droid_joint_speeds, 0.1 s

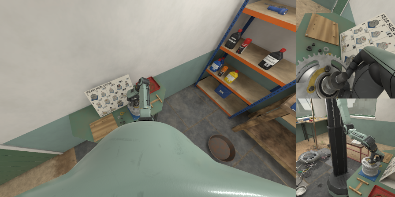R joints 0 25 70 32 -93 -86, 612 103 141, 0 -8 -100, 3 100 -8, 0, tips 22 42 129, 25 69 131, 8 53 78, -14 50 69. Torso joints 827. Base. Head -3 58. Camera 99 -4 992, 53 -3 -85, -5 -100 0

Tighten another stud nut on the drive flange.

[-0.03, 0.01, 0.08, -0.08, -0.09, 0.02, 1.00, 0.000, -0.050, 0.020, 0.000, 0.050, 0.020, 0.000, -0.007, 0.014, 0.000, -0.018, 0.006, 0.000, 0.000, 0.000, 0.00, 0.00, 0.00]
